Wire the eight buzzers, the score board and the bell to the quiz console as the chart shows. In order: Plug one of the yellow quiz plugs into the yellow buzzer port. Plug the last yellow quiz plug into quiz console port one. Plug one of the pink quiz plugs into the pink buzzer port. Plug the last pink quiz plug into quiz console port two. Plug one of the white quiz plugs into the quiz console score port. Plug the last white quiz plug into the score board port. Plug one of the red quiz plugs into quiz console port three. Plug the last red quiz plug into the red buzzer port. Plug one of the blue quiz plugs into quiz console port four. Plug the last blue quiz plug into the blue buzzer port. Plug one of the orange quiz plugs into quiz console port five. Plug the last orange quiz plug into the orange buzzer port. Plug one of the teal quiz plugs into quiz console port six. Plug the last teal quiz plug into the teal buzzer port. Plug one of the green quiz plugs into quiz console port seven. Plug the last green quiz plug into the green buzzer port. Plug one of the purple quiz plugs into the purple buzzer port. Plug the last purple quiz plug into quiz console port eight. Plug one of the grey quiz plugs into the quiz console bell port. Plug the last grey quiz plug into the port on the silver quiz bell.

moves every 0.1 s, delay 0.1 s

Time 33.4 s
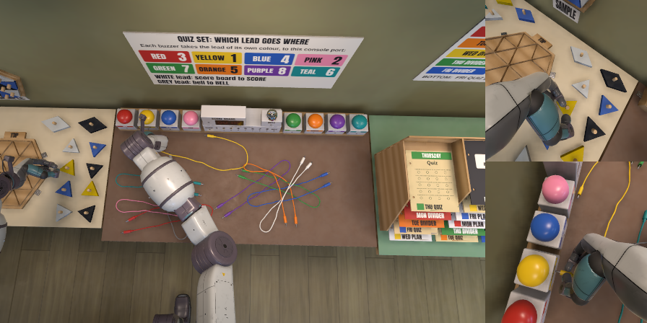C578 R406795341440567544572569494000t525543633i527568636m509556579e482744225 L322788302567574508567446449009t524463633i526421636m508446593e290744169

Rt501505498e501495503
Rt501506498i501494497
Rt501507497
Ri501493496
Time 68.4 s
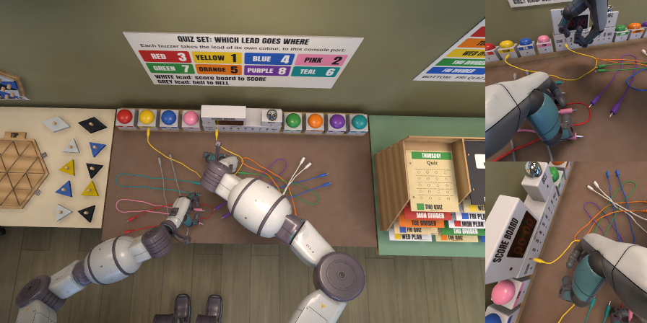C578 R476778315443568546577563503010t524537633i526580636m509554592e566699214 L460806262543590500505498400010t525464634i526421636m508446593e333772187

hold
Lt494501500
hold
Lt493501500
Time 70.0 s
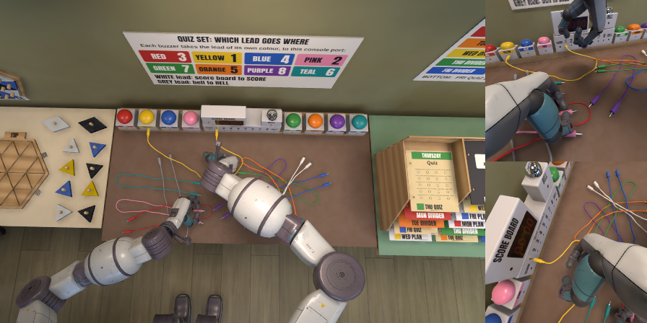C578 R476778315443568546577563503010t524537633i526580636m509554592e566699214 L460806262543590502505499400000t527457634i527432636m508446590e333772187

Lt499490495i502510494m500500496
L499501500m500500496
L500498500m500500496
L500494500m500500496
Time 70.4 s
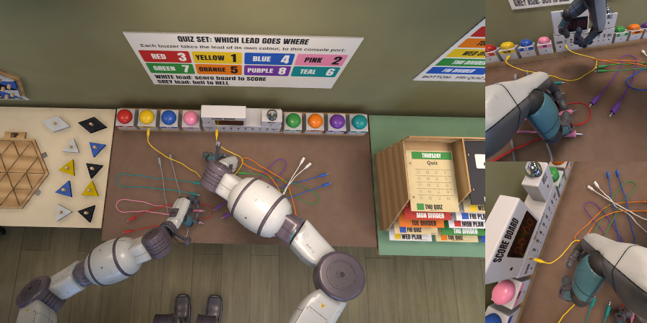C578 R476778315443568546577563503010t524537633i526580636m509554592e566699214 L460806262543590502505499400000t526457633i527431636m508446585e332772187

L500490500t499492496i502509495m500500496e498496503
L498485499t498494498i501506497m501500496e496494505
L497480499t498495498m500499497e495493506
L493475499t499495498m500499498e492492506
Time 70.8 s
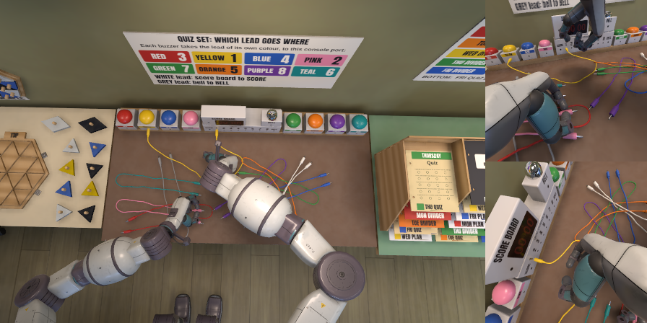C578 R476778315443568546577563503010t524537633i526580636m509554592e566699214 L459800262543590502505500400000t525457634i527432636m509446580e331770188

L488472500m500498498e488489506
L486475499500500500500e487489504
L488480500e489491503
L493488500
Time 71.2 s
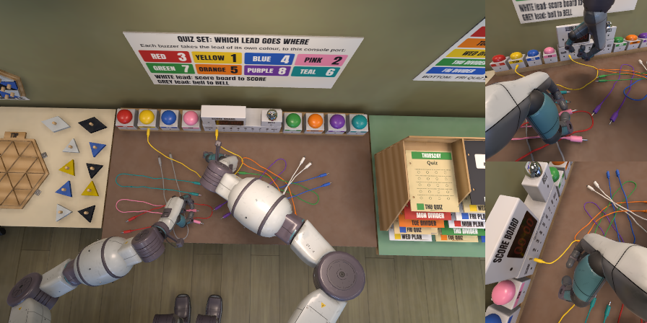C578 R476778315443568546577563503010t524537633i526580636m509554592e566699214 L455791262544590503505500400000t524457634i527432636m509444579e327766190

L497495500
hold
hold
hold
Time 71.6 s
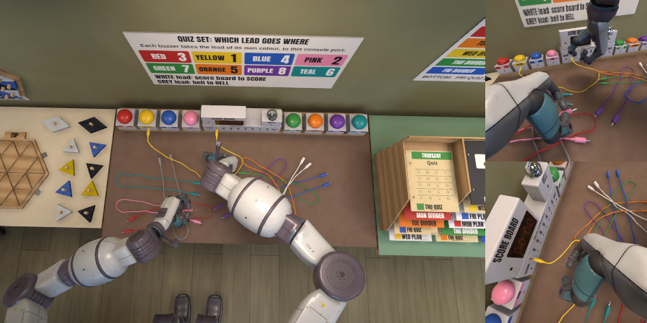C578 R476778315443568546577563503010t524537633i526580636m509554592e566699214 L454788262543590503505500400000t524457634i527432636m509444578e326766190

hold
R512499497499497500500 L500499506498496500500
R525498494498493499500e516492487 L500498512496493499500
R543496491497489497500e526487478 L501496520494488499500
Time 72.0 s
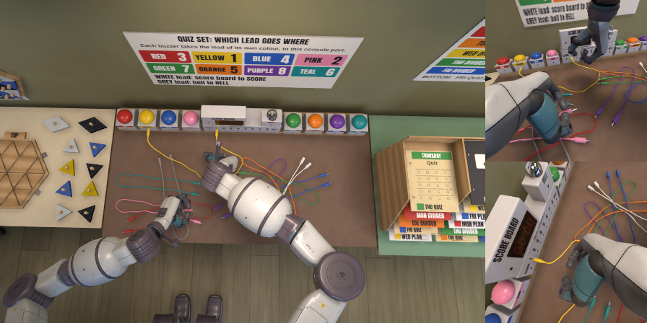C578 R481778314442569543578563505010t524537633i526580636m509554592e569698212 L453788264544590502510498401000t524457634i527432636m509444578e328766191

R552495489496485496500e529487473 L501495525492485499500
R558497487495484496500e531490469 L500494529491483499500t501494497
R558499487496483496500e528491469 L500493530492482498500t501493497i501506497
R558505487496483495500e525493470 L500494529492482498500t502492497i502507496
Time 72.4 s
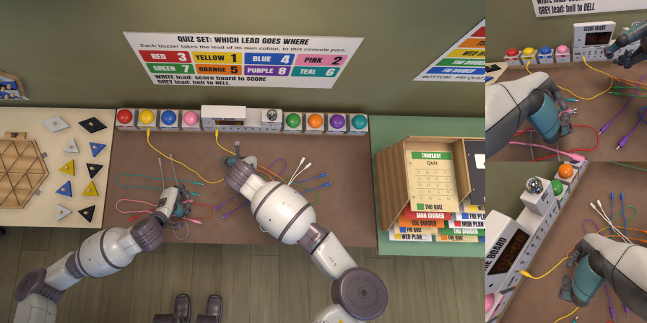C578 R500777309439574529579559517010t524537633i526580636m509554592e581693200 L453786274546589501528487405000t525457634i527432636m509444578e338767197

R558507487496484495500e521495473 L499494530492482497500t502491496i502508495
R556511487496484495500e518498476 L499496530492482497500i502509495
R552512488497485495500e515499479 L499497529493482497500t501490495i501510494
R541510490498488496500e511499484 L500497528493482496500
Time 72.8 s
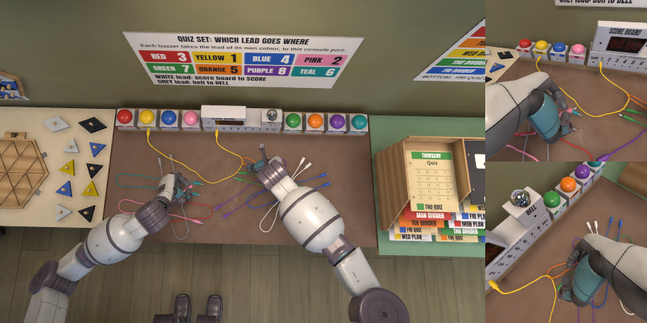C578 R525781303440580509577554534010t524537633i526580636m509554592e588692190 L453784287550587503552473419000t525457634i528432636m509444578e348768203

R529507493499492497500 L500498527493483495500
R515504496 L499500527494482495500i502510495
L498502526494482495500
L499503525495482494500e521499507
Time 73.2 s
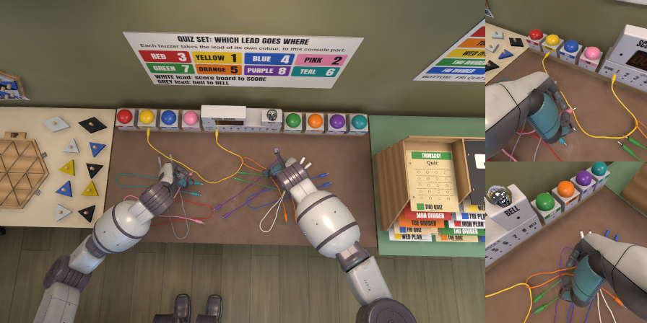C578 R533783301442581504576552539010t524537633i526580636m509554592e590692187 L453784298555583508567461437000t525457634i527432636m509444578e359768206

L499504524495482493500
L499506523495482493500
L499507522496483493500e514497506
L499509522496483493500e505492509
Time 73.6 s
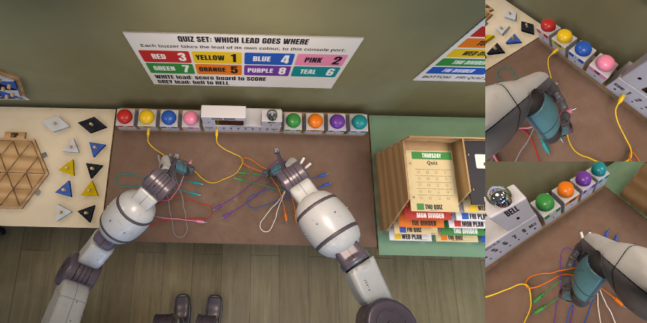C578 R533783301442581504576552539010t524537633i526580636m509554592e590692187 L453786308561578516576450458000t525457634i527432636m509444578e366768208

L498509521497482493500e501489511
L498510521497482492500e502491509
L499510521498482492500e507496505
L499511522498483492500e513500502
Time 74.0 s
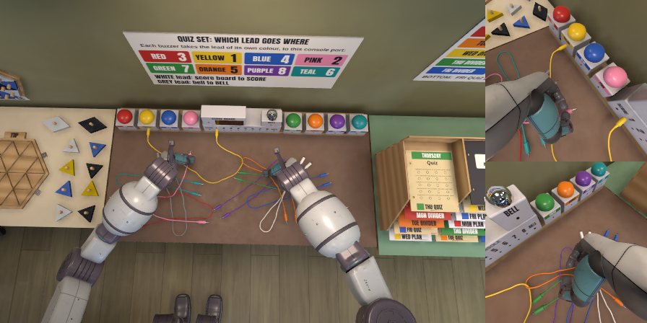C578 R533783301442581504576552539010t524537633i526580636m509554592e590692187 L452789316563573527577441477000t525457634i527432636m509444578e368764212

L500511523499484493500e517501501
L500512527500487494500e518498504
L501512529500490495500e517495507
L501512527500493496500e515493508
